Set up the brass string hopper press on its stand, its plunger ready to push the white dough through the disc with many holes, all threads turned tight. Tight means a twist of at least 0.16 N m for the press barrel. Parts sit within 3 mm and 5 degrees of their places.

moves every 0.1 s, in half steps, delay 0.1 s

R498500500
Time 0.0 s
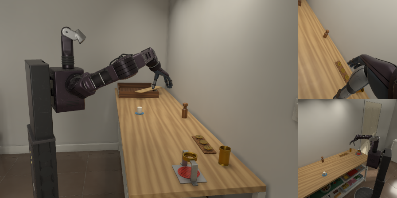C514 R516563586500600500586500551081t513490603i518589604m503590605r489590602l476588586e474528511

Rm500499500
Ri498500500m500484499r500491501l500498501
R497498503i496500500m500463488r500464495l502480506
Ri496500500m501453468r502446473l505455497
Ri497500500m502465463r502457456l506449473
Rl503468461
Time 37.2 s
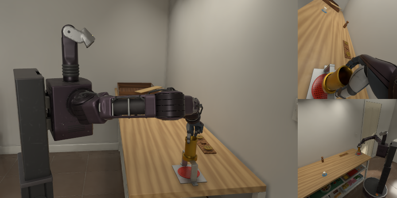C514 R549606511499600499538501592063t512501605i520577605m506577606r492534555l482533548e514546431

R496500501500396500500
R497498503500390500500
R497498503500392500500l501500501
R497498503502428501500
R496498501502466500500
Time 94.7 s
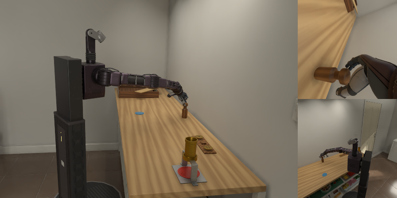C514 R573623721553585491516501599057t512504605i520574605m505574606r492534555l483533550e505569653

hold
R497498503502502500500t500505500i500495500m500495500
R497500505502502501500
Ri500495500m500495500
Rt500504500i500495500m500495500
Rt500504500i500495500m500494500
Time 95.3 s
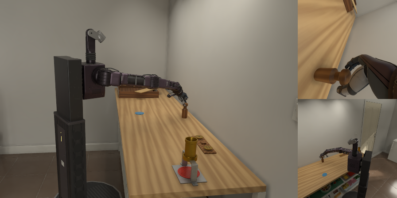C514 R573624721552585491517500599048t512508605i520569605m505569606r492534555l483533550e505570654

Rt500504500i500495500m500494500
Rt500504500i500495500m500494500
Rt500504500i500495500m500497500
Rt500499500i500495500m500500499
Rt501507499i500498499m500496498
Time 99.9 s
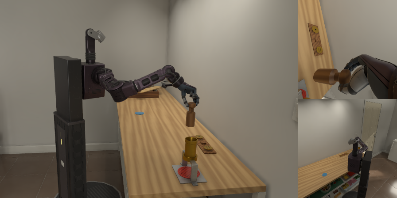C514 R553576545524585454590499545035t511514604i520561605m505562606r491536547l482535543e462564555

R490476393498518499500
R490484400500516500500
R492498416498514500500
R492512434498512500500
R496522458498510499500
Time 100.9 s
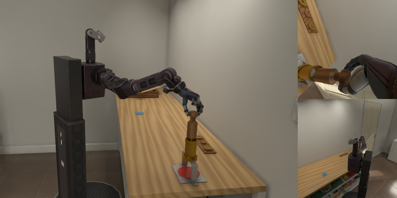C514 R549577512514585450596500527035t512514604i520561605m505562606r491536547l482535543e467561557

hold
hold
R502498508
hold
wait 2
R497506505
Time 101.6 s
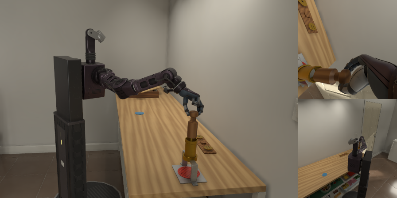C514 R550577512514585450596500527035t512514604i520561605m505562606r491536547l482535543e467561557

R498518507500500498500
R498532507
R499542506
R499542502
R499540502
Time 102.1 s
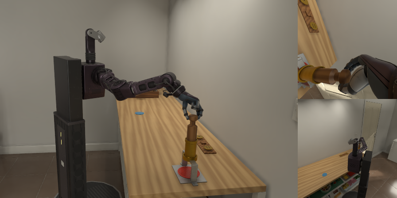C514 R550582513515585449596499527035t512514604i520561605m505562605r491536547l482535543e464563556

R499532502
R499524502
R499512502t503519497m500489496
hold
hold
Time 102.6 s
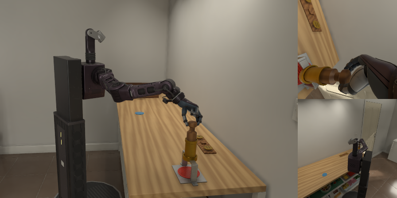C514 R549589513515585449596499527035t512513604i520561605m505561605r491536547l482535543e462565555

hold
R500500502500498500500t501510499i500496500m500495499
Rt499500500i500500501m500500501
R501500504500498500500t500498500i500502500m500502500
R499498504500498500500t500496500i500504500m500504500
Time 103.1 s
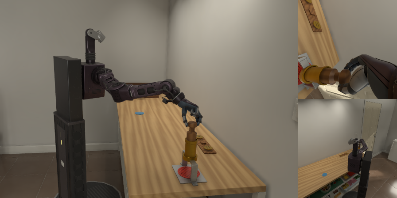C514 R549589513516585450596499528037t512512605i520561606m505562606r491536547l482535543e463565555

R499488504500500500500t500491499i500511499m500512499r500500501l500500501
R497472505500502500500t501484499i500517500m500518499r500500503l500498504
R493452512t500489500i500514500m500514500r500499503l500499503
R484440518500502500500t500495500r500498505l501498504
R469438532m500502500r500498504l500500503
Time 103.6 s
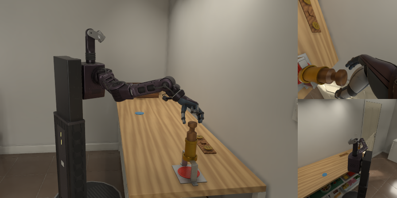C514 R549584513515585450596499527068t512498604i520578606m505579605r491536550l481534546e463564555

R459444541i500501500r500500503l500500501
R455456544r500500502l500500501e453494485
R459470541r500500502e453484485
R467480535e460480487
R476486527l501500501e471486493
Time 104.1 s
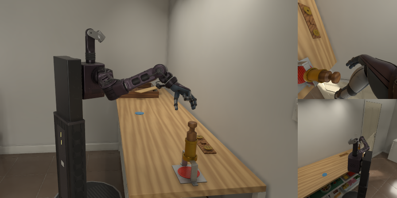C514 R539572523515585449596499527070t512498604i520581605m505581605r491534555l482533548e451560551

R487492515
hold
Rl500500501
hold
hold
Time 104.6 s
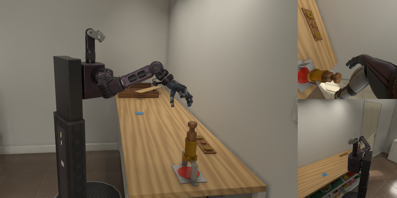C514 R537571525515585450596499527070t512498604i520581605m505581605r491534555l482533549e449559551

hold
hold
hold
hold
hold
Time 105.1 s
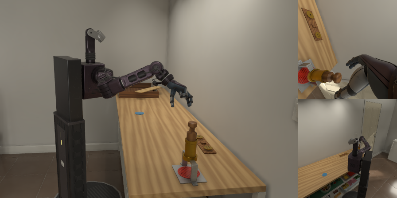C514 R537571525515585450596499527070t512498604i520581605m505581605r491534555l482533550e449559551

hold
hold
hold
hold
hold
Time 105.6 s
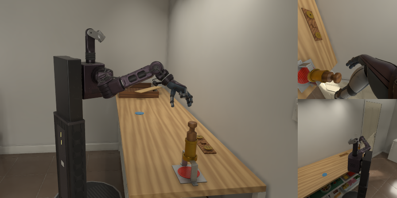C514 R537571525515585450596499527070t512498604i520581605m505581605r491534555l482533550e449559551

done
